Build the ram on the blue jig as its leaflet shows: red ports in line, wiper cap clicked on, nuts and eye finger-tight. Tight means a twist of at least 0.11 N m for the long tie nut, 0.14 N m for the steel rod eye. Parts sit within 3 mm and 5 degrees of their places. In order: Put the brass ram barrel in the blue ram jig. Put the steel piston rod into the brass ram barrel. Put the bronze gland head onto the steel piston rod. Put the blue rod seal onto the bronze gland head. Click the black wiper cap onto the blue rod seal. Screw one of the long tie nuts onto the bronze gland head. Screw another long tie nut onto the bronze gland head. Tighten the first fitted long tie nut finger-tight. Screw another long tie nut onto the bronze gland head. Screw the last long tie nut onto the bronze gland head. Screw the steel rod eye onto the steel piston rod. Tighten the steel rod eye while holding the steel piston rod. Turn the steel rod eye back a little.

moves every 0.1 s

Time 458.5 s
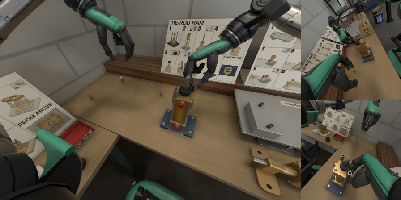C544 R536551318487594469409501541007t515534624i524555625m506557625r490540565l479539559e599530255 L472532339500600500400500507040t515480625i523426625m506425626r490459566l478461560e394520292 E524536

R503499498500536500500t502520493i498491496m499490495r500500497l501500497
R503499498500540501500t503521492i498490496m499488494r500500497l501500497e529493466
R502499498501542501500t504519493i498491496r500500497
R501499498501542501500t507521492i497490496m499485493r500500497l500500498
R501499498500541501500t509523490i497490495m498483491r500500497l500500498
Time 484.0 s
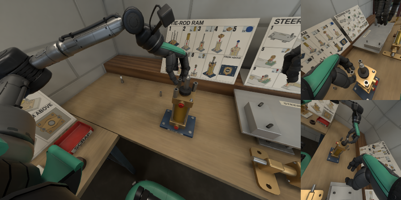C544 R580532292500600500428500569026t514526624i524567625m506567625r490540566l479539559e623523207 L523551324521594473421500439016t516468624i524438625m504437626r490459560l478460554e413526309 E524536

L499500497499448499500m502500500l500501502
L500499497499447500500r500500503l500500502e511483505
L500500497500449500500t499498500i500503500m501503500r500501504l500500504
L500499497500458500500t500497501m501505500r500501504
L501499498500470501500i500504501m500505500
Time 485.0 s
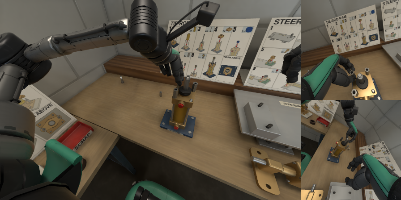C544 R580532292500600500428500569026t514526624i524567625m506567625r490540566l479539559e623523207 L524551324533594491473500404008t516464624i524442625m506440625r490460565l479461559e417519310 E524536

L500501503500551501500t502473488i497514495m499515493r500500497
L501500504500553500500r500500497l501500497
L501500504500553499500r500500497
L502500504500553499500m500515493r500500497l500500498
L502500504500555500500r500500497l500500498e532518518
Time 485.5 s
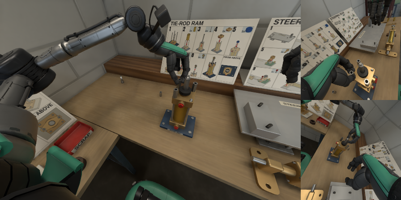C544 R580532292500600501428500569026t514526624i524567625m506567625r490540566l479539559e623523207 L524551324512594468407499464006t515463624i523443625m506441625r490460560l479461555e415527310 E524536

L503500503500557500500e547516522
L504500502500559500500r500499497l500499498
L504500501500555499500t501486495i499507498m499509497r500500499l500500499
L504500501499544499500t500499500i500501500m500501500r500500501l500500501
L503500500499529500500t500501500i500499500m500499500e536496505
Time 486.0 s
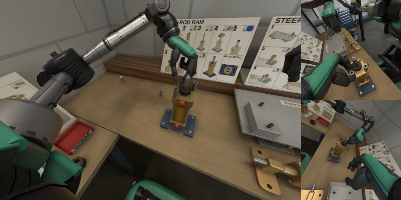C544 R580532291500600500428500569026t514526624i524567625m506567625r490540566l479539559e623523207 L524551324484594470413501549009t517465625i523442625m506441626r491460559l479460554e440532318 E524536

L502500500500514501500t499501500i500499500m500498500
Lt499500499i499498499m500497500
Lt499501499i499498499m500496500
Lt499501499i500498500m500498500
L499499500500490500500m500499500
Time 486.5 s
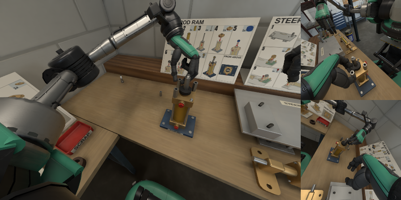C544 R580532291500600500428500569026t514526624i524567625m506567625r490540566l479539559e623523207 L524551324481594471416500555015t516468624i523439625m506437626r491460560l479460554e444530319 E524536

L498500501500469500500
L495500501500450500500i500501500
L494499499500441499500e436496482
L495499498500440499500e441490478
L496499497500443498500e453488478
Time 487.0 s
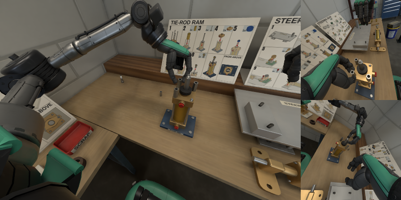C544 R580532291500600500428500569026t514526624i524567625m506567625r490540566l479539559e623523207 L524551325510594467405499469015t516468623i523439625m506437626r491460560l479460554e420529313 E524536

L497499497499446498500e470489483
L498499496499447499500
L499499496499448500500t499502501m500502500r500500505l500501504
L499499496500448500500t499498501i501502500m500506500r500500507l500501506
L500500497500448500500i501500500e527480512
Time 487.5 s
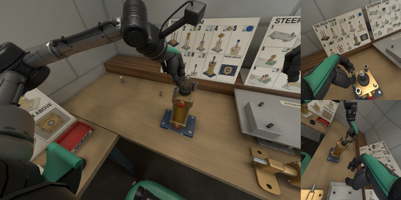C544 R580532291500600500428500569026t514526624i524567625m506567625r490540566l479539559e623523207 L523551324533594488467500405013t515468624i524439625m506440626r491460565l478461559e413524309 E524536

L500500497500458500500t500495500m500501499
L501499498500473500500t500495500
L500501499500496501500t501494498i499503499m500505498r500500499l501500499
L500500502500519501500t502485495i498508498m499512496r500500497l501500498
L499500503500537501500t504476489i498513495m499517493l501500497
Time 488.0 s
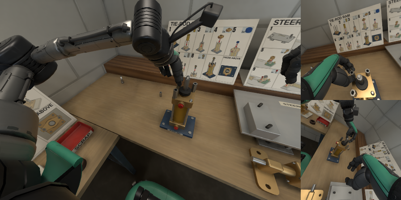C544 R580533292500600500428500569026t514526624i524567625m506567625r490540566l479539559e623523207 L524552324534594493480500402008t515464624i523442625m506441626r491460564l479461558e419521312 E524536

L500500503500548501500t504474488r500500497
L501500503500552500500t503473488i498511496m499516492r500500497l501500497
L502500503500553500500t503474489
L503500503500553499500i497512496r499500497l500500498
L503500503500554499500r499500497l500500498e522509513
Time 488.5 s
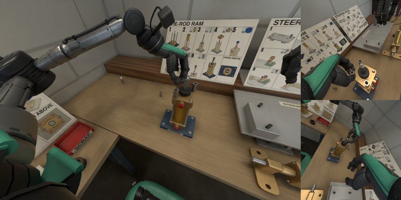C544 R580533292500600501428500569026t514526624i524567625m506567625r490540566l479539559e623523207 L524552325515594469410499455006t514463624i524442625m505443625r490460560l479461555e414528310 E524536

L504500502500555499500
L505500501500557500500i498513495m501514493r500499498l500499498
L505500500500557500500
L504499499500549500500
L503499497500536501500t502479492i497510496m499511495r500499499l500499499e543497507
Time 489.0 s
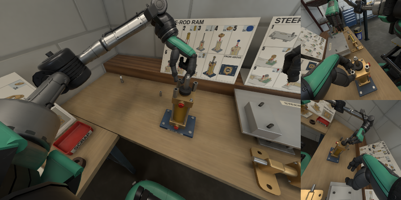C544 R580532291500600500428500569026t514526624i524567625m506567625r490540566l479539559e623523206 L524551325487594468408501538006t515463624i525442625m507443626r490459558l479460552e437531318 E524536

L501499497500521501500t501492498i498504499m499504498r500500499l500500499
Lt500501500i500499500m500499500r500501500l500500501
L499500499500490501500i500499500m500498500l500501501
L498500499500473501500t500501500i500498500m500497500r500500501
L496500500499457500500t501501499i500497500m500497500e449499490
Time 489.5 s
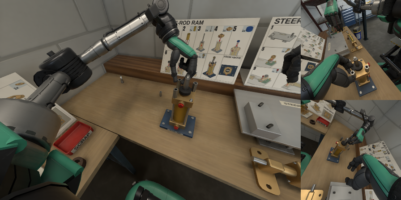C544 R580532292500600500428500569026t514526624i524567625m506567625r490540566l479539559e623523207 L524551325488594468405499533012t514467624i524440625m506441625r490460558l478461553e438531318 E524536

L495499499500447499500t501502499i500497500m500496500
L495499498500443499500
L496499497500443499500m500498500r500500502l501500501
L497499497499445499500t500501501r500500503l501500503
L498499497499447499500r500501503l501501503e479485487
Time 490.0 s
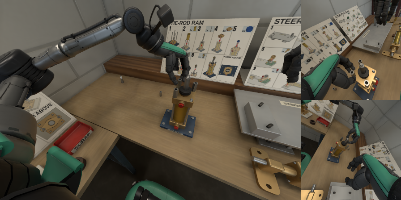C544 R580532292500600500428500569026t514526624i524567625m506567625r490540566l479539559e623523207 L524551324521594472420500440017t515469624i524437625m506437625r490460561l479461555e413527309 E524536

L498499496499448499500r500501503l500501503
L499499496500447500500r500500502
L500500497500448500500t500497500i499503500m500504500r500499504l500499503
L501499498500457500500t500495500i499505500m500505500
L501499498500468500500t500495500i500505500m500506500e528485511
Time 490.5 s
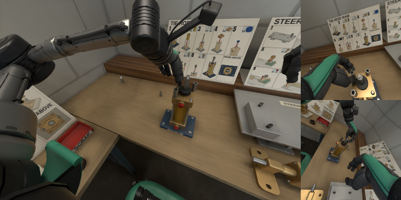C544 R580532292500600500428500569026t514526624i524567625m506567625r490540566l479539559e623523207 L524551324536593497491500400011t515466625i524440626m506440626r490460566l479461559e418520311 E524536

L500500499499482501500t500495500i500500499m500500499l500500501
L500500500499495501500t501494498i499503499m500504498
L500500501500513501500t503484493i498508497m500509495r500500498l500500498
L500500502500530501500t504474489i498513496m499514494r500500497l501500497
L499500503500543501500t504476490m499513494
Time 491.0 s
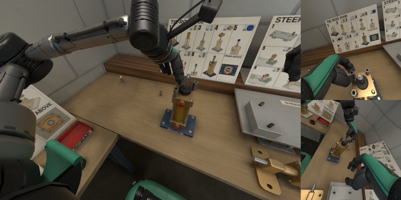C545 R580531291500600500428500569026t514526624i524567625m506567625r490540566l479539559e623523207 L524550324533594491474500403007t515463624i524442625m506441625r491460564l479461557e418520311 E524536

L500500503500550500500t503478491i498511496r500500497l501499497e475515488
L501500503501553500500t503476489i498511495m500514493
L501500503501552499500t502475488i497511495r499500497l500500498
L502500503500552499500t502475489r499500497l500500498
L503499503500554500500l500500498
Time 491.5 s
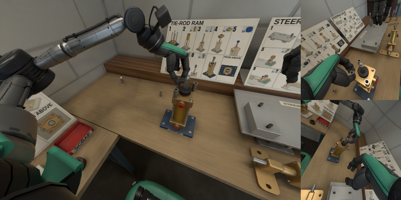C544 R580532292500600500428500569026t514526624i524567625m506567625r490540566l479539559e623523207 L524552324513594468408500462006t516463624i523442625m507441625r490460559l479460554e414527310 E524536

L504499502500556500500r500499497l500499498e542508520
L504499501500558500500e555505521
L504499501499555500500e560502518
L504499500499544500500t500475489r500499499l500499499
L503499499500530501500t499484494i499507497m499508496
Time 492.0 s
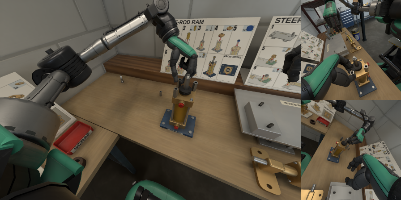C544 R580532291500600500428500569026t514526624i524567625m506567625r490540566l479539559e623523207 L524551324485594469412501547006t518463624i523442625m507442625r490459557l478459551e438530318 E524536

L501499499501516501500t499497499i500501500m500501500r500501500l500500501
L500499500500501501500t499500500i500499500m500499500r500501501l500501501
L499499500500483501500t499501500i500498500m500498500
L497499500500466501500t499501499i499498499m500497500e460499493
L496499500500452500500t500501499i500498500m500497500
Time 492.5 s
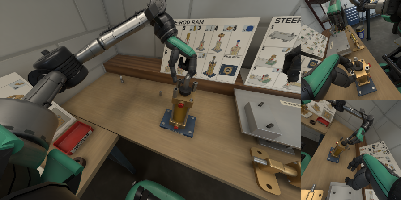C544 R580532291500600500428500569026t514526624i524567625m506567625r490540566l479539559e623523207 L524551325490594467403499525013t517467624i523439624m507439625r490459558l478459552e435530318 E524536

L495499499500445499500t500501499i500498500
L495500498499443499500i500499500e448491479
L496499497499444499500i500501500e457488479
L498499496499446499500t499501500i500501500r500500503l501500502e473487484
L499499496500448499500e485486490
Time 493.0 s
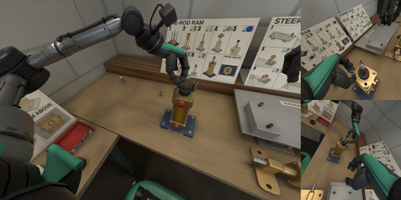C544 R580532292500600500428500569026t514526624i524567625m506567625r490540566l479539559e623523207 L524551324523594474425500434015t517468623i523439625m507438625r490460559l478459553e412526309 E524536

L499500496500448500500
L499500497499447500500r500500501l500501501
L500500497499451500500t499498501i500503501m499504501r500500506l500502505
L501499498500461500500
L500500499500474501500t499497501i500504500m499500500e526487509
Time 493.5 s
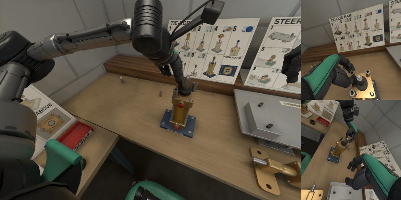C544 R580532292500600500428500569026t514526624i524567625m506567625r490540566l479539559e623523207 L524551324536593498494500400012t516467624i524441626m506439626r490460566l478461559e419519311 E524536

L500500499500486502500t499496500i500506499m500499499
L499500500500502502500t500495500i500504500
L499500501500521501500t500498500i500501500m500501500
L498501502500536500500t501489496i499505498m500507498r500500498l501499499
L499501503500547500500t502479491i498510495m499511495r500500497l501499498
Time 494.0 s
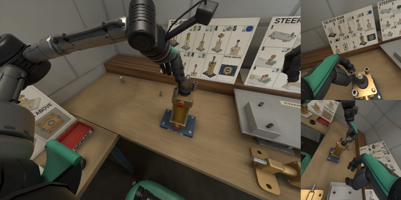C544 R580532291500600500428500569026t514526624i524567625m506567625r490540566l479539559e623523207 L524551324533594489468500405006t516463624i524444626m506439625r490459565l479461559e416520310 E524536

L500500504500552500500t502474488i497514494m499513494r500500497l501500497e478514490
L501499504501553500500r500500497l500500497
L501499505501553499500m500513495r500500497
L502499505500554499500r500500497l500500498e522519514
L503499504500556500500r500500497l501499498e538519520
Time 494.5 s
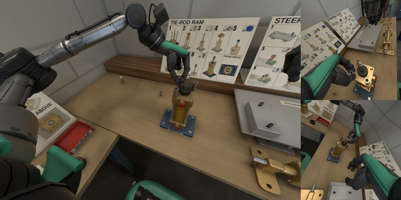C544 R580532291500600501428500569026t514526624i524567625m506567625r490540566l479539559e623523207 L524551324510594467405499470005t517462624i524445625m507440625r490460560l479460555e415527311 E524536

L504499503500558500500e551514522
L505499503500559499500t500477490i497511495m499511495r500500498l500500498e560507520
L504499502499551499500t500489496i499505498m499505498r500500499l500501500e557502514
L504499501499539499500t499500500i500499500m500499500r500500501l500501501
L503499501500524500500t500501500
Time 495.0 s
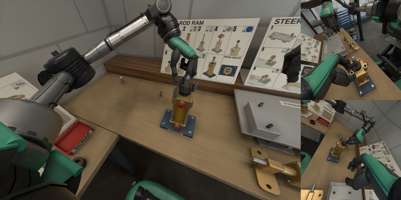C544 R580532292500600501428500569026t514526624i524567625m506567625r490540566l479539559e623523207 L524551325482594470414500551008t518464624i525443625m507440625r491460559l479461554e441531319 E524536

Lt499501500i500499500m500498500
Lt499501499i500498500m500497500
L500499500t499502499i500497499m500496500
Lt499502499m500498500
L500499500500497500500t499502500m500501500
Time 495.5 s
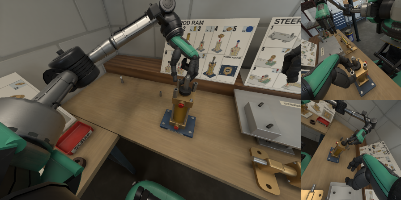C544 R580532292500600500428500569026t514526624i524567625m506567625r490540566l479539559e623523207 L524551325481594471416500555015t517467624i525440625m507436625r491460560l479461554e444531319 E524536

L499500500500478500500t499501500
L496501500500457500500i500498500m500501500r500500502l500500501e448501491
L494501500500443499500i499498501l500500502e434498484
L494499499500440499500r500500502e437493479
L495499498499441499500t499501500r500500502l500500503e448492478
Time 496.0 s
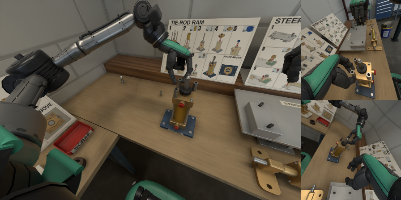C544 R580532291500600500428500569026t514526624i524567625m506567625r490540566l479539559e623523207 L524551325507594467403499477016t516468624i524437625m507438625r491460562l479461556e422530313 E524536

L497499497499444498500t499501501l500500502e462488480
L498500496500447499500r500500502
L499499496500448499500r500500502l500500502
L499499496499448500500t500496500i500505500m500504500r499500503
L500500496499448500500t500494500m500505500
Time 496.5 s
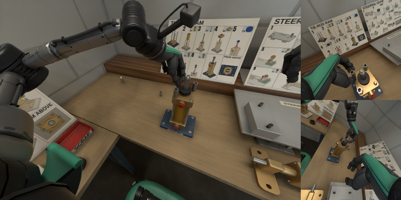C544 R580532292500600500428500569026t514526624i524567625m506567625r490540566l479539559e623523207 L523551324532594486461499408013t515467625i524439626m507439625r490460566l478461559e413524309 E524536

L501500497500453500500t500494500i500506500m500505500r500500501e532482514
L501500498500466500500t500495500i500500499m500499500l501500500
L500500499500486501500t502492497i499505498m499504498r500500499
L500500501500510501500t505481493i498509497m499510495r500500497l501500498
L500501503500531501500t505476490i497513496m499514494
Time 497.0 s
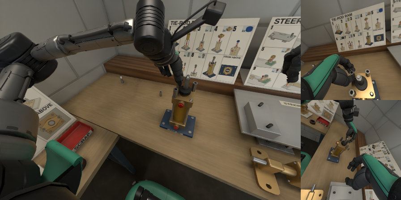C544 R580532292500600500428500569026t514526624i524567625m506567625r490540566l479539559e623523207 L524551324535594495486500401007t515464624i524443625m506441625r490460564l479461558e420520312 E524536

L499500504500545501500t504481492i498510496m499511495r500500497l501500497
L500500503500551501500t503479491m499512495r500500497
L501500504501552500500t503476490i498511496m499513494r500500497l500500498e489511495
L501500504500552499500t503474488i497512495m500514493r500500497l500500498
L502500504500553499500r500500497l500500498
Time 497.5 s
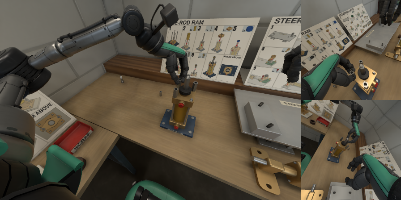C544 R580532291500600500428500569026t514526624i524567625m506567625r490540566l479539559e623523207 L524551324517594470415499448006t516463624i523443625m506441625r490460560l479461555e412526309 E524536

L503500503500555500500l500499498
L504499503500557500500r500499498l500499498
L504499502500559500500e557505520
L504499501500553499500e558501516
L503499501499542500500t502474488r499499499l500499499e550498510
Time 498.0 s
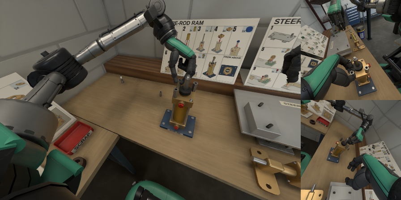C544 R580532292500600501428500569026t514526624i524567625m506567625r490540566l479539559e623523207 L524551325487594469408500539006t516463624i523443625m507441625r490459558l479460552e435531318 E524536

L502499500499527500500t501486495i499506498m499507497r500499499
L502499500500514500500t500501500i500501500m500501500r500500501l500500501
L501499501500498500500i500499500m500499500r500501501l500501501
L499499501500480501500t500501500i500499500m500498500
L497500501500463501500t500500499i499498500m500497500
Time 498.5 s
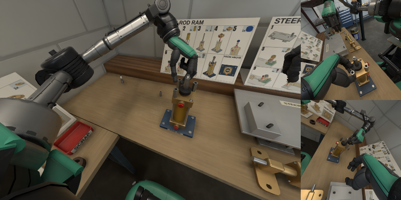C544 R580532291500600500428500569026t514526624i524567625m506567625r490540566l479539559e623523207 L524551325486594468408499538011t516466624i524441626m507439625r490460558l478460553e439530318 E524536

L496500500500450500500t500501500i499498500m500497500e443497486
L495499499499444499500t500502500i499498499e439494480
L495499497499443499500e447491478
L496499496500444499500e461488480
L498499496500447499500e475487485
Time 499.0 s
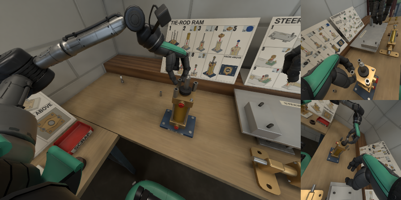C544 R580532291500600500428500569026t514526624i524567625m506567625r490540566l479539559e623523207 L523551324518594471416500446016t516468624i523438625m507437625r490460558l478460553e414527310 E524536

L499499496499448499500e488487492
L499499497499448499500i501501500e505484500
L499500497499447500500t499499500i501499501m499502500r500500504l501501504
L500499497500453500500t499495500i501498501m499505500r500500508l501501507
L501500498500463501500m499505500
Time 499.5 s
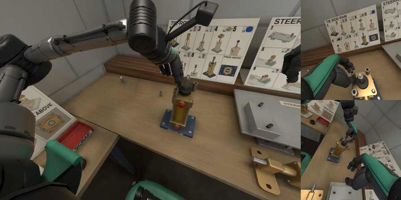C544 R580532292500600500428500569026t514526624i524567625m506567625r490540566l479539559e623523207 L524551324536593496487500401013t515466624i524437626m506440626r490460564l479461558e417520310 E524536

L501500499500477501500t500496500i500499500m500505500
L500500500500489501500t500498499i500503499m500502499
L500500501500506501500t501487495i499508497m500507496r500500498l500500498
L500501501500523501500t503477491i498512496m499511494r500500497
L499500503500538501500t502481492m499510495r500500497l501500497
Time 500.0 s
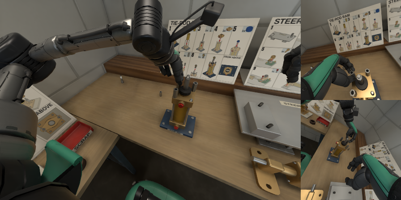C544 R580532292500600500428500569026t514526624i524567625m506567625r490540566l479539559e623523207 L524551324534594494480500402007t516463624i523442624m506441625r490460564l479461558e419520311 E524536

L499500504500548501500t502482493i499506498r500500497e470515487
L500500504500552500500t501479492i499507498m500512495r500500497l501499497e479512490
L501499504500553499500t501477490i499509497m500513494r500500497
L502499504500552499500t501475489i498509497m499514493r500500497l500500498
L503500504500554499500i498510497m498515493r500499497l500500498
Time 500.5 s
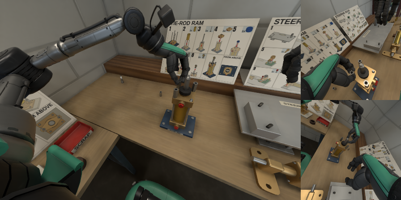C544 R580532292500600500428500569026t514526624i524567625m506567625r490540566l479539559e623523207 L524552324515594469411499455006t516463624i523443624m506441625r490460559l479460554e413526309 E524536

L503500503500556500500l500500498
L504500503500558500500
L504500502500558500500r499499498l500499499e559503519
L504500501500549499500
L503499500500536500500t501479492i498508497m501511495r500499499
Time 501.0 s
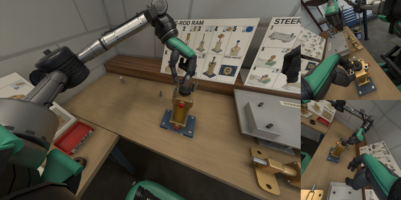C544 R580532292500600500428500569026t514526624i524567625m506567625r490540566l479539559e623523207 L524551325485594469410500544006t516463624i524443625m504442625r490458556l478459552e437530318 E524536

L502499500500521500500t500492498i499503499m501504499r500500501
Lt500501500i500499500m500499500l500501501
L500500501500490500500r500501501
L498500501499473500500t499501500i500499500m499498500
L496500501499457500500t499501499i500498500m499497500e450498490
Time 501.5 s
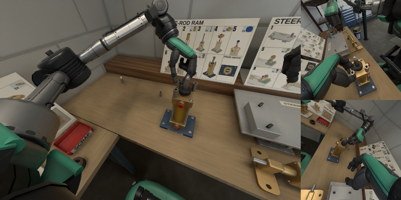C544 R580532292500600500428500569026t514526624i524567625m506567625r490540566l479539559e623523207 L524551325489594467405500532011t516466624i524440625m504440625r490459558l478460553e437530318 E524536

L496500500499447500500i500498500e440494483
L496499498500444500500
L496499497500445499500i500500499
L497498497500447499500t500502501i499500500m501499500r500500502l501500502
L498499496499448499500i500500501
